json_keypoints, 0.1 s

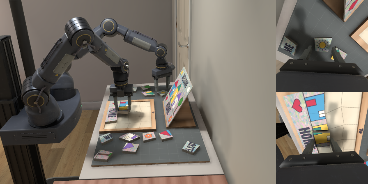R 414 -32 58, 0 1 -100, 100 -10 0, 55. L 628 226 49, 0 1 -100, -85 -52 0, 68. Base. Camera 535 -1330 697, -3 92 -39, 100 1 -6
{"right": {"points": [414.4, -32.2, 178.0, 376.6, -27.8, 58.1, 451.2, -35.3, 57.8]}, "left": {"points": [627.7, 224.9, 168.8, 590.3, 202.5, 48.6, 665.1, 248.5, 48.9]}, "base": [0.0, 0.0, 0.000]}

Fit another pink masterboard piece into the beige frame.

{"right": {"points": [413.1, -29.7, 174.4, 376.2, -26.5, 54.6, 448.0, -34.4, 54.1]}, "base": [0.1, 0.0, 0.000]}
